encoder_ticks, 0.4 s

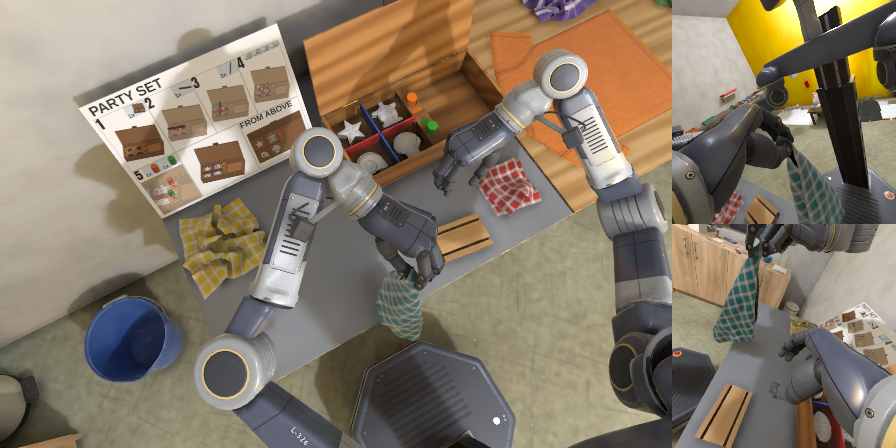R joints 41 74 -48 72 108 -104 -40, 483 -173 223, -23 21 -95, 17 97 18, 44, tips 14 18 124, 24 76 126, 6 76 126, -10 40 66, -21 39 60. L joints 13 97 -76 58 161 -115 -64, 361 18 321, -55 -4 -83, 67 58 -47, 0, tips 16 -43 122, 24 -54 124, 6 -52 124, -10 -43 56, -22 -42 51. Torso joints 483. Base. Camera 303 173 946, 29 -14 -95, -47 -88 -1
2516,2894,1504,2864,3273,862,1590,44,14,18,124,24,76,126,6,76,126,-10,40,66,-21,39,60,2201,3155,1182,2707,3877,743,1317,0,16,-43,122,24,-54,124,6,-52,124,-10,-43,56,-22,-42,51,483,0,0,2048

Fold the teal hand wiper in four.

2516,2893,1504,2864,3273,862,1590,43,15,17,124,24,76,126,6,76,126,-10,40,66,-21,39,59,2200,3158,1151,2702,3916,743,1291,0,17,-51,119,22,-50,123,6,-49,122,-10,-43,56,-21,-42,51,483,0,0,2048
